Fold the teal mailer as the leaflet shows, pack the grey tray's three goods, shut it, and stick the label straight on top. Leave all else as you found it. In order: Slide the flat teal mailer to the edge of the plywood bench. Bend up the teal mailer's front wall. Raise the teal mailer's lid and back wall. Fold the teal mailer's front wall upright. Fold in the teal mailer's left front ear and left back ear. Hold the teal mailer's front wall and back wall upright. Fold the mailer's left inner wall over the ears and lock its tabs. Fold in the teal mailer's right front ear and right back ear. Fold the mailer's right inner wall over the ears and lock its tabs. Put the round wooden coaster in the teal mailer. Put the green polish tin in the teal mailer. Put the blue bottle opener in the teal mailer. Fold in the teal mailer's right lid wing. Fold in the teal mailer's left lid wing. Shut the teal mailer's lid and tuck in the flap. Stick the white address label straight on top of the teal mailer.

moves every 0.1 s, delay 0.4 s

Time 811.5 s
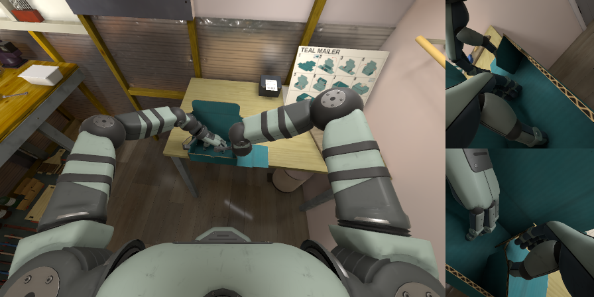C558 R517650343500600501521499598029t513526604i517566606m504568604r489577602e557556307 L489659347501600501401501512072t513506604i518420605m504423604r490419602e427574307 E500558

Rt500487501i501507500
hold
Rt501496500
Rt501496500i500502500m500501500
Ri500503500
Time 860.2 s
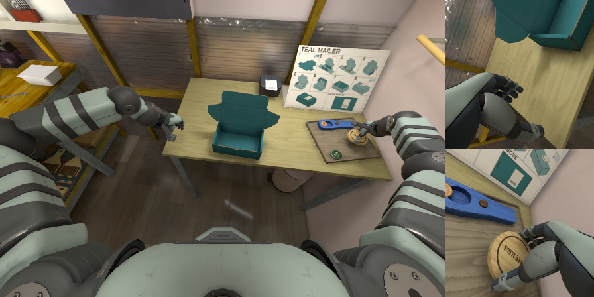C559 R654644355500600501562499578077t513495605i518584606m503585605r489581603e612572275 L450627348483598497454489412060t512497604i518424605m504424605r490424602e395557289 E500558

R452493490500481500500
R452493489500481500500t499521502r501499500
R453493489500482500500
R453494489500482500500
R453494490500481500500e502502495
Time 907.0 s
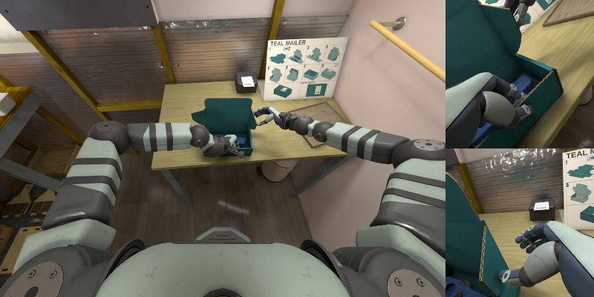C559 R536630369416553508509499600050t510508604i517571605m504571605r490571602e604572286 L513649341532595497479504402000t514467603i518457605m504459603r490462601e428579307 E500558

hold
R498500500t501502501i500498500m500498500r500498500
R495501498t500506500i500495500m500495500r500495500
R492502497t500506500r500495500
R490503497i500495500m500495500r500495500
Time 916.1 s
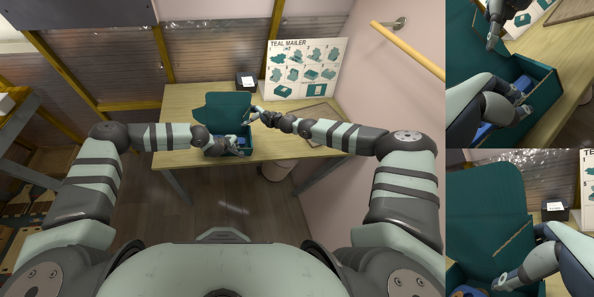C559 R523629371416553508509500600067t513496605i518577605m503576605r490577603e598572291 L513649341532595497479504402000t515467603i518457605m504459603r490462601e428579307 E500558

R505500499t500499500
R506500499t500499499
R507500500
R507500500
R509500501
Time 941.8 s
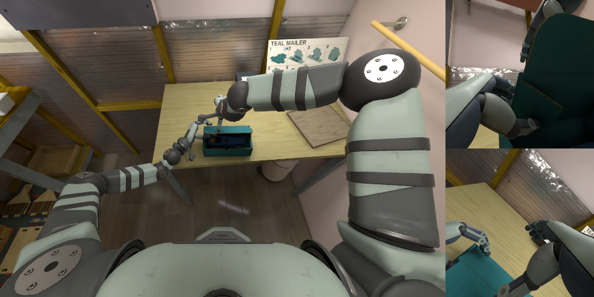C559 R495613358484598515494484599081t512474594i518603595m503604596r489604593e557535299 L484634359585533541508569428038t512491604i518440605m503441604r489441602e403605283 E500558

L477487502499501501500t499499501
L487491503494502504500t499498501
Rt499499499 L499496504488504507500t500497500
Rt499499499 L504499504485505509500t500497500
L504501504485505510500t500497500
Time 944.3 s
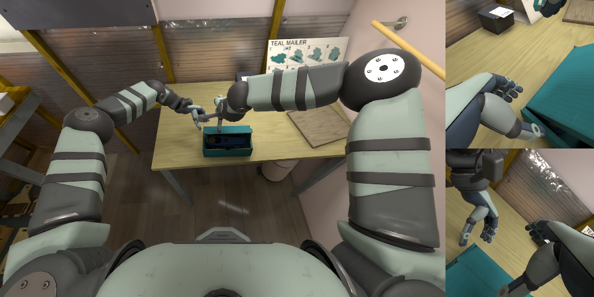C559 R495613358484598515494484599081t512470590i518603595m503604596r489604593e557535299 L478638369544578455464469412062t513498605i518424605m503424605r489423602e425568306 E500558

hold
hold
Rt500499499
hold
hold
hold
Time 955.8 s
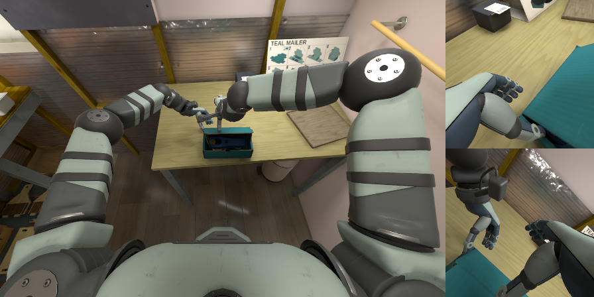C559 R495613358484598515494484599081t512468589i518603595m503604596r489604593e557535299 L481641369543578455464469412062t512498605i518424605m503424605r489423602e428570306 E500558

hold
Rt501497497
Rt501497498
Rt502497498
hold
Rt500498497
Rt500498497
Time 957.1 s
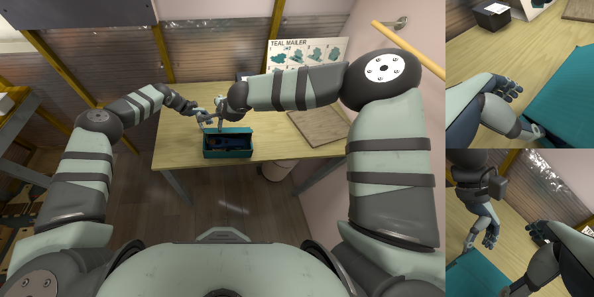C559 R495613358484598515494484599081t510469588i518603595m503604596r489604593e557535299 L480640369543578454464469412061t512498605i518424605m503424605r489423602e427569306 E500558

R501497501 L488495455516497502500t500496500i500505500m500505500r500505500
R501496503 L496498455517497503500t500496500i500505500m500505500r500505500
R501495504 L505500461518498503500t500496500i500505500m500505500r500505500
R502495504 L513502468518499502500t500496500i500505500m500505500r500505500
R502496504 L517503471517499502500t500496500i500505500m500504500r500505500
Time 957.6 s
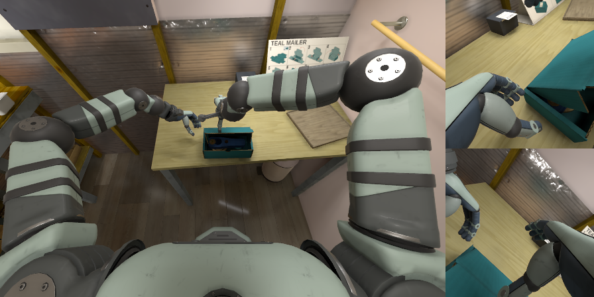C559 R495613358484598515494484599081t511469588i518603595m503604596r489604593e558535299 L468635354543585470468483407045t513490605i518433605m503433605r489432602e397565290 E500558

L520503473518498502500t500496500i500505500m500505500r500505500e493517492
R501498500 L522503476518498502500t500495500i500505500m500504500r500505500e499522497
R501499499 L527503482517497502500t500495500i500505500m500504500r500505500
L539504491517495502500t500495500i500505500m500505500r500505500
L547504501515493503500t500495500i500505500r500505500
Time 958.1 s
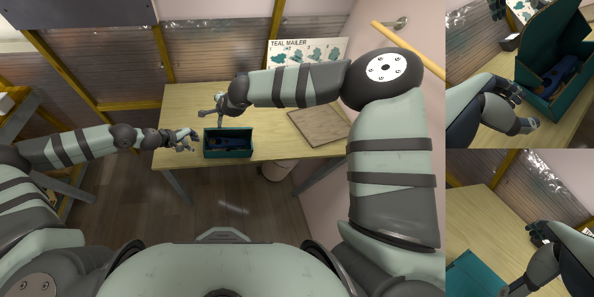C559 R495611361484598515494484599081t512469588i518603595m503604596r489604593e558535299 L471635338540592498472511405033t513485605i518440605m503440605r489439602e388568281 E500558

L549505512512491505500t500495500i500506500m500505500r500506500
L545505521509491505500t500495500i500506500m500505500r500506500e556527533
L536505526506492505500t500495500i500506500m500505500r500506500e545524519
L525506528503494504500t500495500i500506500m500505500r500506500
L517509526t500495500i500505500m500505500r500505500
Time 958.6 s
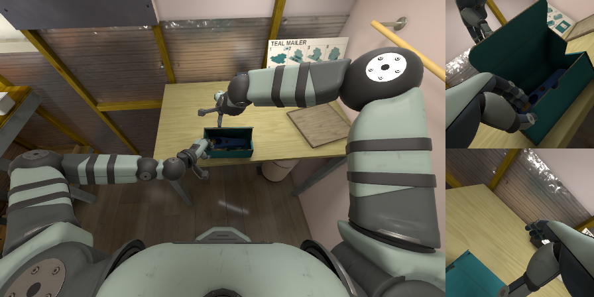C559 R495611361484598515494484599081t512469588i518603595m503604596r489604593e558534299 L491638333533589532478540411017t513478605i518448606m503447605r489448602e403586293 E500558

L512511522500499500500t500495500i500504499m500505500
Rt500497498 L509512518t500494500m500504500
L505510513t500494500
L502504505t500496499i501500500
Rt499498498 Lt500495498i500501500m500501499
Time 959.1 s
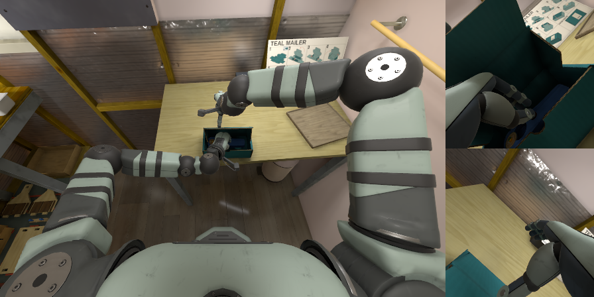C559 R495611361484598515494484599081t512469588i518603595m503604596r489604593e557534299 L505642346523588541484545412003t513471605i518456606m503454605r489456603e418595298 E500558

Rt501499498 Lm500501500
Rt500499497 Lt501495499m500501500
Rt498498497 Lt501495499
hold
hold
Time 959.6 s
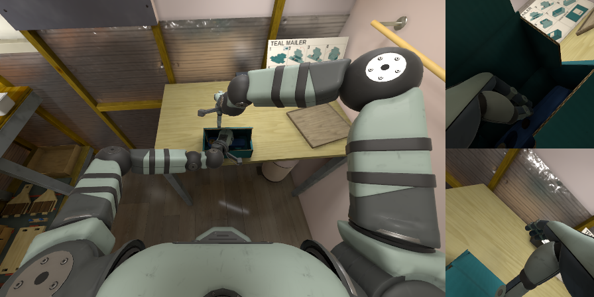C559 R495611361484598515494484599081t512468589i518603595m503604596r489604593e557534299 L508646352523588541485545412000t512467605i518459605m503458605r489458602e422597299 E500558

Rt500498498 Lt501497499
hold
hold
Rt501498498 Lt500496498
hold
Lt501495499
Lt501495499
Rt501498498
Lt501496499
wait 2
Rt501498498
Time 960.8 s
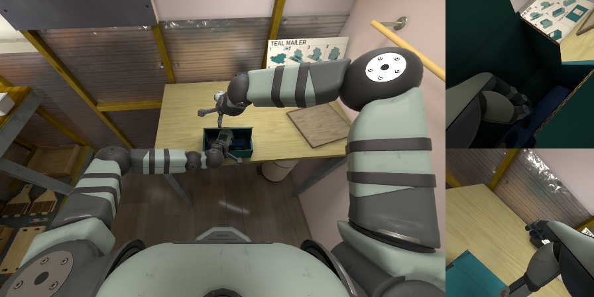C559 R495611361484598515494484599081t512469588i518603595m503604596r489604593e557534299 L508646352523588541485545412000t512466605i518458605m503459605r489458602e422597299 E500558

hold
hold
hold
Rt502498498
hold
hold
hold
hold
hold
Rt500498498
Rt500498499
hold
hold
hold
hold
hold
hold
Rt500498498
hold
hold
hold
hold
hold
hold
hold
hold
Rt499498498
hold
hold
Rt500498499
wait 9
Rt500499498
hold
hold
hold
hold
hold
hold
hold
Lt500497498i500502499
hold
Lt500496498i500503499
Lt501495499i499503499
hold
hold
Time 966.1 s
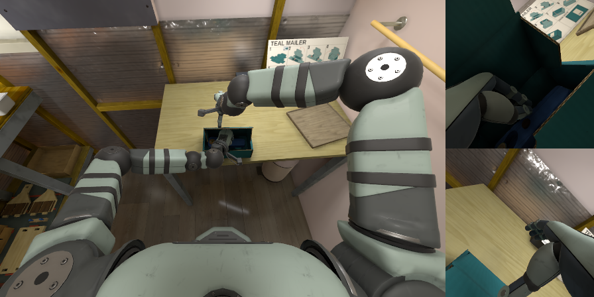C559 R495611361484598515494484599081t511469588i518603595m503604596r489604593e557534299 L508646352523588541485545412000t512466604i518458605m503459605r489458602e422597299 E500558

Rt501498498
hold
Rt501498499
hold
Lt501496499i500503499
hold
L500504502
L500509506
L500511505
L500509502
L502505500
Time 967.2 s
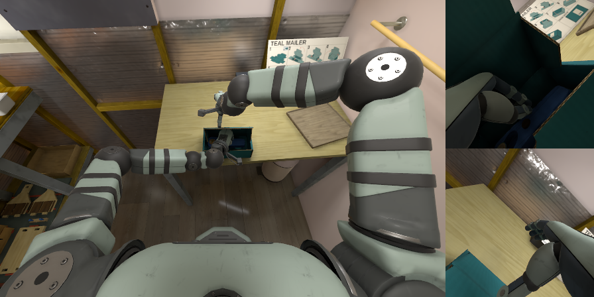C559 R495611361484598515494484599081t512469588i518603595m503604596r489604593e557534299 L508646352523588541485545412000t512465604i518457606m503459605r489458602e422597299 E500558

L503503500t501494498i499505498m500502499
L504503500
L505503499r500501499
L506502499i500506498
L506502499
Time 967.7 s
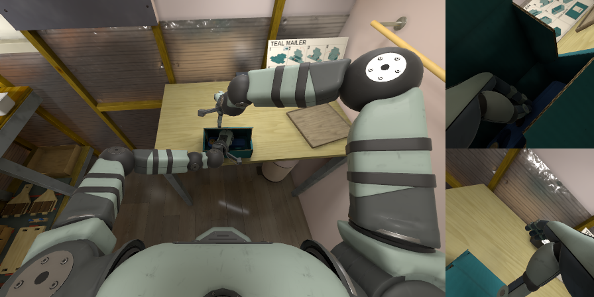C559 R495611361484598515494484599081t512469588i518603595m503604596r489604593e557535299 L508650355523588542485546412000t512464604i518457606m503459605r489458602e424598299 E500558

L504502499t502495498
L502502498t502494498
Rt500499498 Lt502493497i499507497
Lt502492497i499508497m501503498
Lt502491496
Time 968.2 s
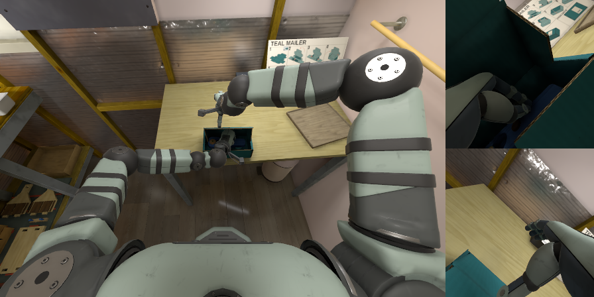C559 R495611361484598515494484599081t512469588i518603595m503604596r489604593e557535299 L510650355523588542485546412000t512463604i518457606m503459605r489458602e426598300 E500558

Rt500499498 Lt502490496i498509497m501504498
Lt502489495r501501500
Rt500498498 Lt502488495i499510496
Lt503487495m500505498
Lt503486494i499510496
Lt503488495i498508497m500504498
Lt503490496i498506497
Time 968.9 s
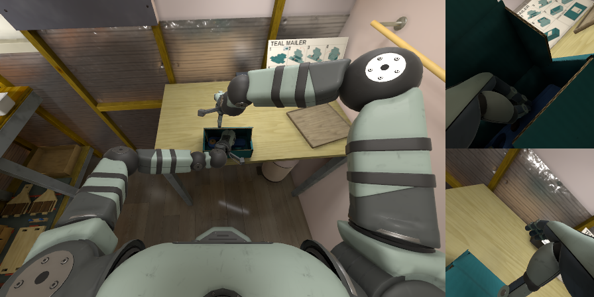C559 R495611361484598515494484599081t511469588i518603595m503604596r489604593e557535299 L511650355523588542485546412000t511462603i517458605m504458605r490459602e427598300 E500558

Lt503489495i498507497
Lt503486494i498509496m501505498
Lt504481491i499512494m501506497r500501499
Lt505480490i500513494m501507497
Lt506479489
Lt506479489i500512494m501508496
Lt506479489
Lt505485493i500510495m500507496
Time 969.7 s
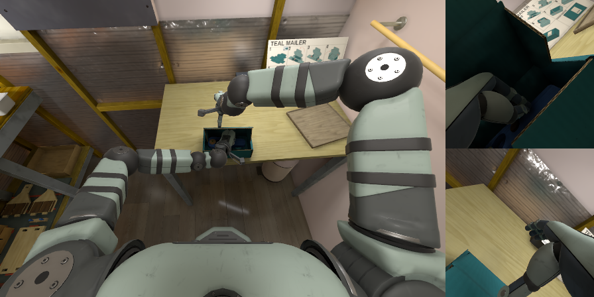C559 R495611361484598515494484599081t511469588i518603595m503604596r489604593e557535299 L511650355523588542485546412000t510462603i516460604m503458605r490460601e427598300 E500558

Lt504490496i500506497m499505497r500499501
Lt503495498i500504498m499504498r499498501
Rt501498499 Lt503497499i501504498m499504498
Li499504498
Lt502500500i500502500m500502499
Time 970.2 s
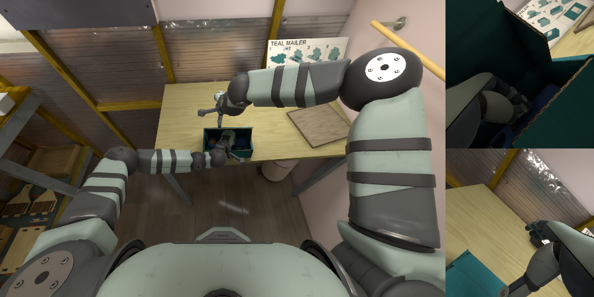C559 R495611361484598515494484599081t511469588i518603595m503604596r489604593e557535299 L511650355523588542485546412000t510461603i517460605m505457606r490460601e427598300 E500558

hold
Lt502499499i500503499
Lt503490497i499509497m500505498r501501500
Lt503489496
Lt503488495i498509496
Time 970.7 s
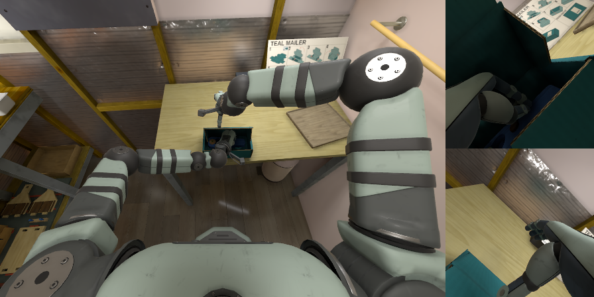C559 R495611361484598515494484599081t512469588i518603595m503604596r489604593e557535299 L511650355523588542485546412000t511462603i518458605m503457605r489458602e427598300 E500558

Lt503491496i498507497m501505498
Rt499498498 Lt504488495i498509496m501506497r500501499
Lt505487494i499510496
Lt505486493i500511495
Lt505485492
Lt505493496i503505498m501505498r500499501
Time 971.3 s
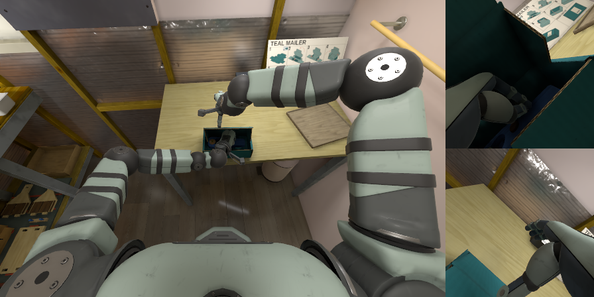C559 R495611361484598515494484599081t512469588i518603595m503604596r489604593e557535299 L511650355523588542485546412000t510460602i517459605m503457605r490459601e427598300 E500558

Lt504501500i504499501m501502500r499498501
Lt503503501i503498501
Lm500501500
Lt501501500
hold
hold
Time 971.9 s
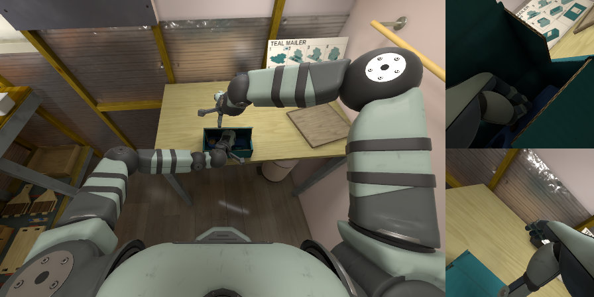C559 R495611361484598515494484599081t511469588i518603595m503604596r489604593e557535299 L511650355523588542485546412000t510461602i518461605m503457606r490459601e427599300 E500558

hold
hold
L500502499m500502499
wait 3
Lm501502500
hold
hold
Rt500498499 Lm500502499
hold
hold
Rt500499498
Rt499499498
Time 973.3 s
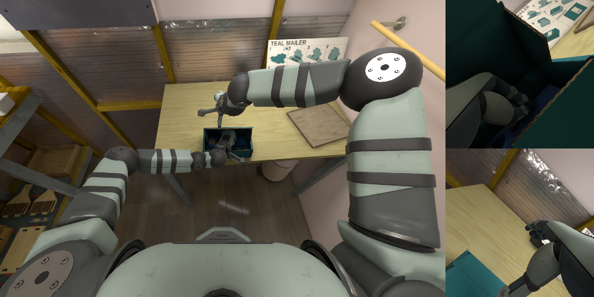C559 R495611361484598515494484599081t511469588i518603595m503604596r489604593e557535299 L511650355523588542485546412000t511463602i519459605m503458606r489458602e427598300 E500558

Rt500499498
Lm501502499
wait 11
Rt501498499
hold
hold
hold
hold
hold
hold
hold
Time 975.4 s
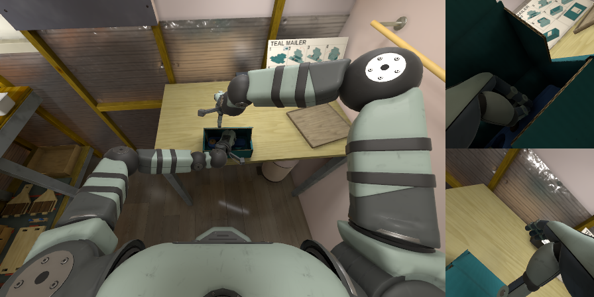C559 R495611361484598515494484599081t512469588i518603595m503604596r489604593e557535299 L511650355523588542485546412000t511464602i519459605m503458606r489458602e427599300 E500558

hold
Lt501501500m500502500
hold
Rt500499498 Lt501500500
hold
Lm500502499
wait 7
L498497498501499502500e500502499
L495493497502498503500t501503501i500497501m500498500r500497500
Rt501498498 L490492497504496505500t501508501i500491501m500493500r500492500
L484494497505495507500t501511501i500490501m500492500r500491500
L481497497505495508500t500508501i500490501m500493500
L479499498505495508500t500504501i500490501
L480500499504497506500i500492500
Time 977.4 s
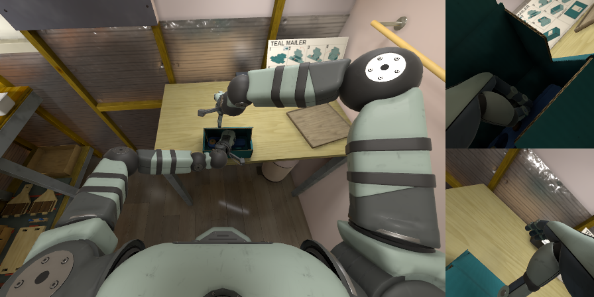C559 R495611361484598515494484599081t511469588i518603595m503604596r489604593e557534299 L510649354520588543485546413000t511464602i519459605m503457606r489458602e426598300 E500558

Rt501498499 L483501501503498504500i500494500
L487503503t501499500i500496499r500499500
Rt500498499 L492504504
L496506503
L499507502i499501499
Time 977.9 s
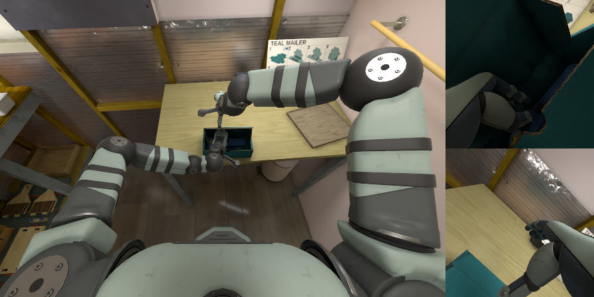C559 R495611361484598515494484599081t511469588i518603595m503604596r489604593e557534299 L499648354505585552486552416013t511474604i518449608m503449605r489449602e426590303 E500558

L502506501t500501501i499502499
L505505500t500504502
L507504500
L508503500t501508503
Rt501498498 L509503499t502510503
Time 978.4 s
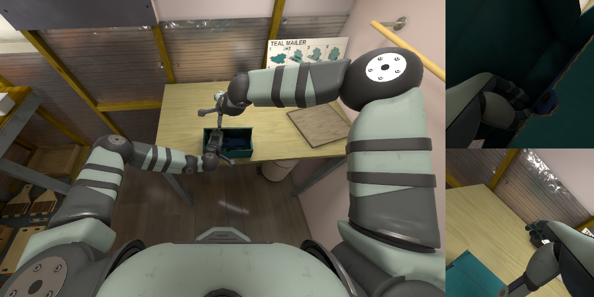C559 R495611361484598515494484599081t511469589i518603595m503604596r489604593e557535299 L495650357504584553486553417010t513470603i518446606m503448605r489448602e425589303 E500558

L508503498t503512503
L506503498t503513503
Lt503514503
Rt500499498 Lt504515503
L501504498t504515503
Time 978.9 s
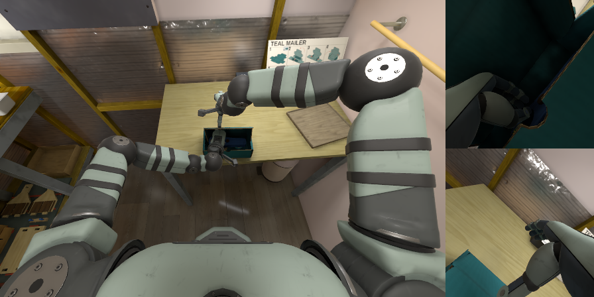C559 R495611361484598515494484599081t512469588i518603595m503604596r489604593e557535299 L498650357503584554486553417006t511467603i517448606m503448605r489448602e428591303 E500558

Rt499499498 Lt504516503
Rt500498498 Lt504517503
hold
Lt504518503
Lt504519503
Lt505520503
Lr500500501
Lt505521503
Lt505522503m500499500
hold
Lt504523503m500498500
hold
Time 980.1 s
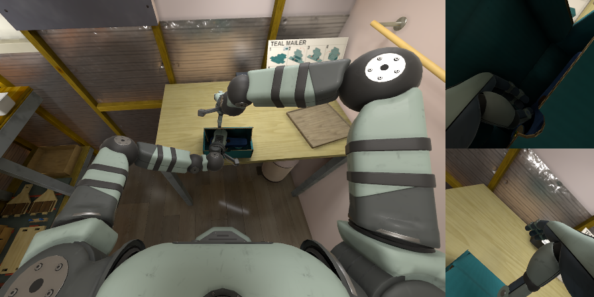C559 R495611361484598515494484599081t511469588i518603595m503604596r489604593e557535300 L499650357503584554486554417008t512469603i517448606m503449605r489448602e429591304 E500558

Lt504524503
Lm500497501
Lt504525502m500496501
hold
Lt504526502m500496501
Lt503526502m500496501
Rt500498499 Lt503526502m500495501
Lt503527502
hold
Rt499498498 Lt502527502
Rt500498498
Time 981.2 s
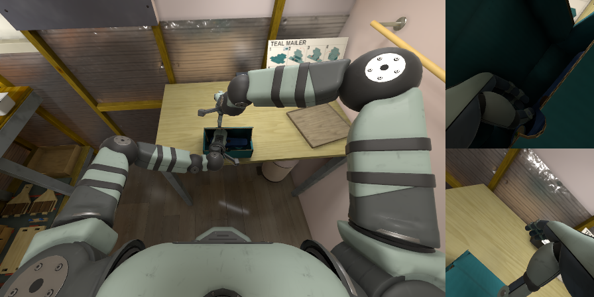C559 R495611361484598515494484599081t511469588i518603595m503604596r489604593e557535300 L499649357504584554487554417009t514471604i517448606m504450605r489448603e429591304 E500558

Lm500494501
hold
Rt499499498 Lm499494501
Rt500499498 Lt502528502
hold
Lt502528502
Rt500498498
hold
Lt502529502m500494502
hold
Lt501529502
hold
Lm500495500
Rt501498498 Lt501529501
hold
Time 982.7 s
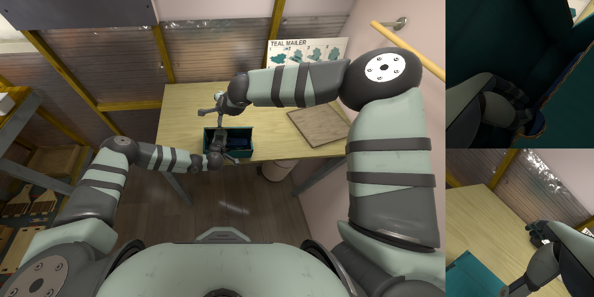C559 R495611361484598515494484599081t511469588i518603595m503604596r489604593e557535300 L499649357504584554487554417011t513471604i517448606m503448606r489448603e429591304 E500558

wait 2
Lt501528502
hold
Lt501527502
hold
Lm500494501
hold
Rt501497498 Lt500526502
hold
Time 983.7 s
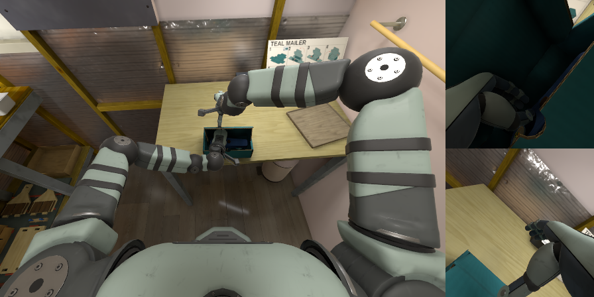C559 R495611361484598515494484599081t511469588i518603595m503604596r489604593e557535300 L499649357504584554487554417012t513472603i517448606m503448605r489448603e429591304 E500558

hold
Rt500499498 Lt500525503
Rt501498497 Lt500524503
Rt499498497
Rt498499497 Lm500495501
Rt498499498 Lt501524502
hold
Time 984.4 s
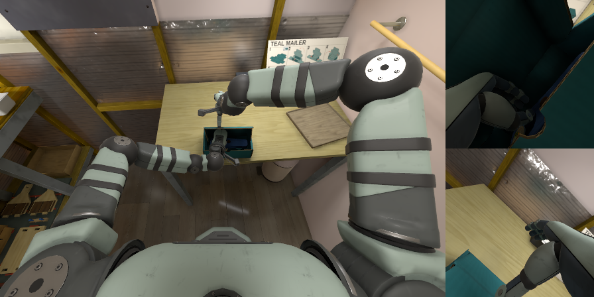C559 R495611361484598514494484599081t512469589i518603595m503604596r489604593e557535300 L499649357504584554487554417012t513472603i517448606m503448605r489448603e428591304 E500558

Lt500524502m500496501
Rt500498498
hold
hold
Rt501498498
Lt499523501m500497500
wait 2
Rt501498498 Lm500497501
hold
Lt499521503m500498501
Rt501497498 Lm500498500
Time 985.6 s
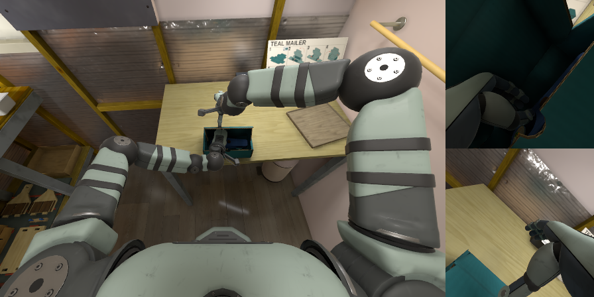C559 R495611361484598515494484599081t511469588i518603595m503604596r489604593e557535300 L499649357504584554487554417012t513473603i517448606m503448605r489448603e429591304 E500558

hold
Lm500498500
Rt498498497 Lt499521502
Rt499497497 Lt499520502
Rt497498497
Rt497498497 L500504499
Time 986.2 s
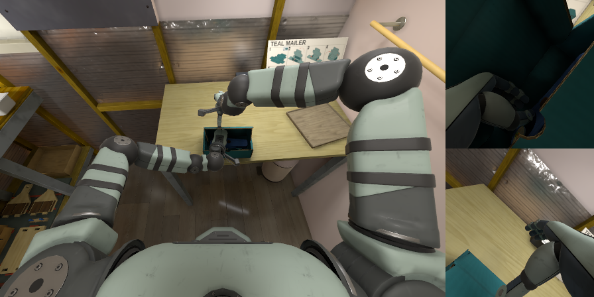C559 R495611361484598515494484599081t512469589i518603595m503604596r489604593e557535300 L499649357504584554487554417012t513473604i517448606m503448605r489448603e429591304 E500558

L499498498
Rt499497497 L500492493
Rt500497497 L501487486t499517502m500497501
L502483478499501499500t499511501
Rt501497497 L502481473498503496500t500494500m500499500e490492499
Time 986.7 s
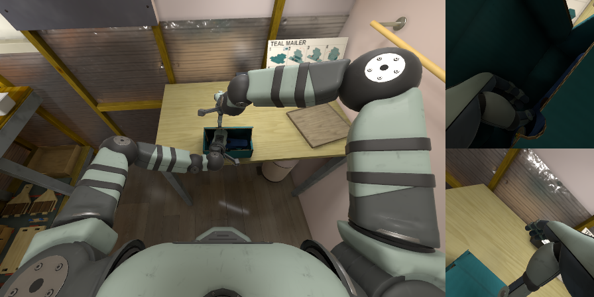C559 R495611361484598514494484599081t509469588i518603595m503604596r489604593e557535299 L499649357504585553486553416013t513475604i517448606m503449605r489448603e428590303 E500558

L498483471497506493500t501485499m500502500e482491496
L492487471495509490500t501485498e471491492
Rt501497497 L484490472493510488500
L476494475492510488500t500495499
Rt502497497 L469496480491510490500e447484470
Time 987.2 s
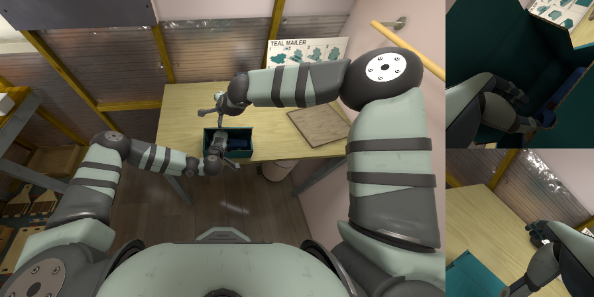C559 R495611361484598515494484599081t510469588i518603595m503604596r489604593e557534299 L500641347509586551485552416026t512486606i517448606m503446606r489448603e425586304 E500558

L461497486488509494500e449468467
L458498490486507497500
Rt501497498 L462499493486505498500r500500499
Rt501497498 L474499495490503498500
L489499498
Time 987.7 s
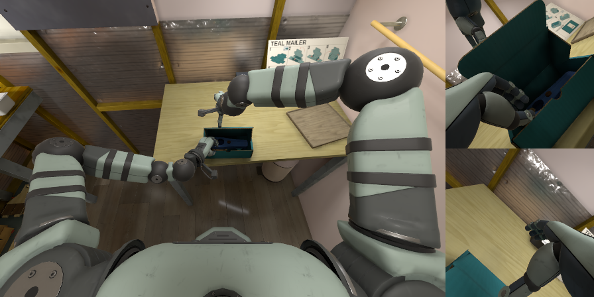C559 R495611361484598515494484599081t511469588i518603595m503604596r489604593e557534299 L488637334534588534479542412012t512473605i517448606m503448606r489448603e403580294 E500558

Rt500498497
L501500500500500501500
Rt499498497
Rt497499497 L501499499
Rt498499498
